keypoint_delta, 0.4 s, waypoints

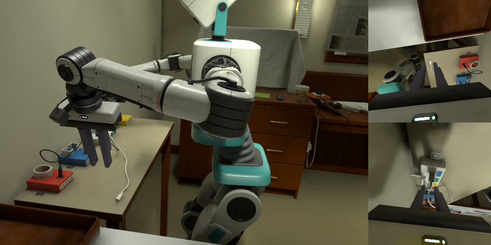R -342 452 1234, -11 70 -71, 99 0 -15, 29. L -192 340 646, 5 95 30, -99 0 15, 26. Base. Camera 527, 2 34 94, 100 -5 0

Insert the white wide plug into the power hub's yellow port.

R538444520501499499501499499 L500500500 B500500500
